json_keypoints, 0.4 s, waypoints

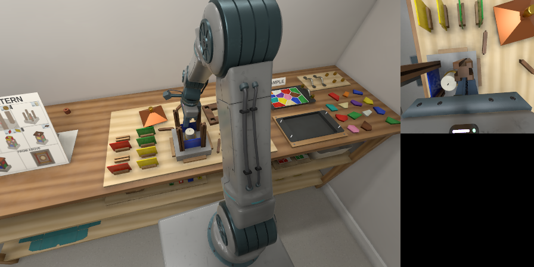R 501 41 109, 1 19 -98, 100 -6 0, 3. Camera -4 128 682, 60 -18 -78, -29 -96 0
{"arm": {"points": [500.0, 18.0, 226.4, 490.1, 42.0, 108.7, 512.9, 40.5, 108.7]}}

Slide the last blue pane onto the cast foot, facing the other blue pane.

{"arm": {"points": [500.6, 18.3, 225.7, 481.0, 43.2, 108.1, 522.7, 40.6, 108.0]}}
